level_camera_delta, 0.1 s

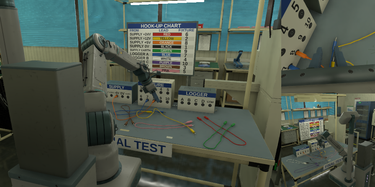R 103 383 1193, 49 87 10, 20 0 -98, 28. Base. Camera 466, 0 28 96, 100 0 0

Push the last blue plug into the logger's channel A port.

R516511486500528500500 B500500500
